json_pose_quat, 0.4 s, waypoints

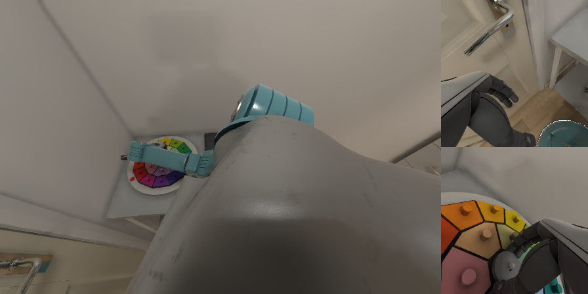R 468 -392 45, 0 0 -100, 18 -98 0, 49, tips 15 8 124, 24 71 126, 7 73 125. L 312 109 172, -37 -30 -88, -87 -22 44, 60, tips 15 -9 124, 21 -84 125, 4 -84 125. Base. Head -73 52. Camera 57 -72 672, 18 -59 -78, -96 -29 0
{"right": {"position": [0.468, -0.392, 0.045], "rotation": [0.002, 0.996, 0.093, 0.002], "gripper": 0.049, "thumb": [0.015, 0.008, 0.124], "index": [0.024, 0.071, 0.126], "middle": [0.007, 0.073, 0.125]}, "left": {"position": [0.312, 0.109, 0.172], "rotation": [0.237, 0.778, -0.578, -0.061], "gripper": 0.060, "thumb": [0.015, -0.009, 0.124], "index": [0.021, -0.084, 0.125], "middle": [0.004, -0.084, 0.125]}, "base": [0.000, 0.000, 0.000], "head": [-1.275, 0.902]}

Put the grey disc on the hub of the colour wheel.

{"right": {"position": [0.437, -0.410, 0.083], "rotation": [0.001, 0.996, 0.093, 0.002], "gripper": 0.041, "thumb": [0.015, 0.015, 0.124], "index": [0.023, 0.070, 0.125]}}
